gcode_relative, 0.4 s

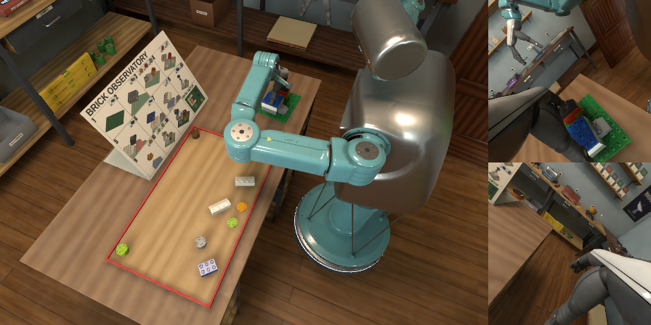R 419 -420 204, 0 0 -100, 98 -20 0, 96, tips 15 -12 123, 21 106 124, 4 106 125. L 441 -79 92, -1 1 -100, 7 100 1, 71, tips 15 12 123, 15 -103 125, 6 -44 74. Base. Camera 229 743 888, 21 -51 -83, -92 -40 1

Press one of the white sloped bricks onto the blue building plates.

T2 G91 G1 X-4.2 Y49.0 Z7.3 A-0.2 B-0.2 C-8.4 S53.6
T2 M100 (thumb) 0.3 -11.1 2.7
T2 M100 (index) 0.0 11.6 3.0
